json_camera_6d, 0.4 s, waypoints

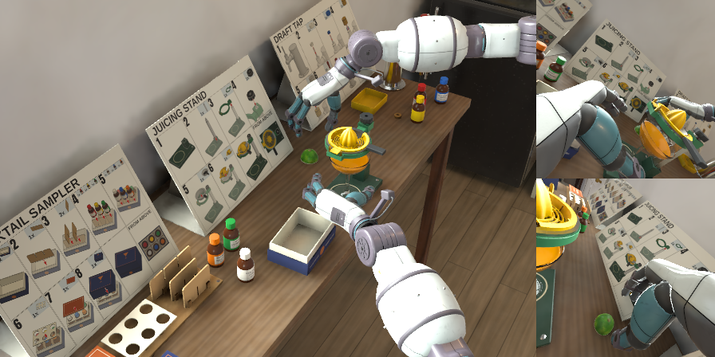R 123 -141 1860, -11 76 64, -95 12 -30, 70, tips 21 13 153, 34 103 155, 9 103 154. L 178 20 1637, 25 -36 90, 97 15 -20, 106, tips 21 6 153, 33 -121 154, 9 -121 154. Base. Camera 1163, 0 -78 -63
{"right": {"position": [0.123, -0.141, 1.860], "rotation": [0.306, 0.640, -0.705, -0.946, 0.120, -0.302], "gripper": 0.070, "thumb": [0.021, 0.013, 0.153], "index": [0.034, 0.103, 0.155], "middle": [0.009, 0.103, 0.154]}, "left": {"position": [0.178, 0.020, 1.637], "rotation": [0.066, -0.921, -0.384, 0.967, 0.154, -0.203], "gripper": 0.106, "thumb": [0.021, 0.006, 0.153], "index": [0.033, -0.121, 0.154], "middle": [0.009, -0.121, 0.154]}, "base": [0.000, 0.000, 0.000]}

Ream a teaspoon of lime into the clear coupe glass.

{"right": {"position": [0.120, -0.119, 1.878], "rotation": [0.432, 0.563, -0.705, -0.902, 0.269, -0.337], "gripper": 0.071, "thumb": [0.021, 0.013, 0.153], "index": [0.034, 0.103, 0.155], "middle": [0.009, 0.103, 0.154]}, "left": {"position": [0.178, 0.020, 1.637], "rotation": [0.066, -0.921, -0.384, 0.967, 0.154, -0.204], "gripper": 0.107, "thumb": [0.021, 0.006, 0.153], "index": [0.034, -0.121, 0.154], "middle": [0.009, -0.122, 0.155]}, "base": [0.000, 0.000, 0.000]}
